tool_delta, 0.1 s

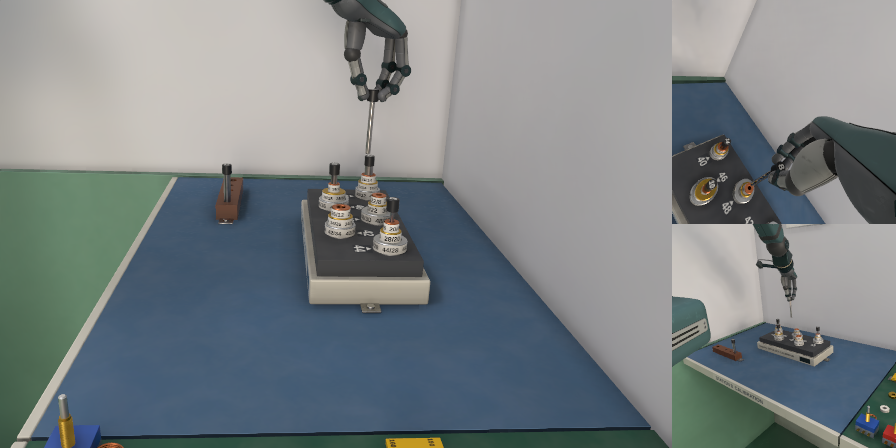R 55 116 865, 0 100 0, 94 1 35, 9, tips 15 35 124, 24 59 126, 6 60 125. Camera 356, 2 34 94, 100 -5 0

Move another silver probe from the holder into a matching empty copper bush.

R483510528499500503491t501506498i499497499m500497499
